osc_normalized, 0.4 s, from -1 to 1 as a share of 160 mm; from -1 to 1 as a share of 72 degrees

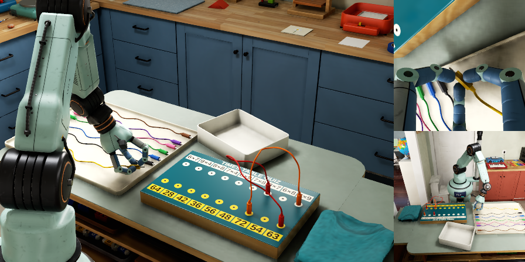R 404 141 830, 26 -42 -87, -46 74 -49, 14, tips 0 -15 132, 13 7 132, -12 7 132. Base. Camera -542 -748 1669, 71 51 -49, 57 -82 -2

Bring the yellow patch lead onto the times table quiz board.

[-0.005, -0.019, 0.072, 0.000, 0.000, 0.000, 1.00, 0.000, 0.012, -0.005, -0.019, -0.009, -0.009, 0.015, -0.007, -0.011, 0.000, 0.000, 0.000]
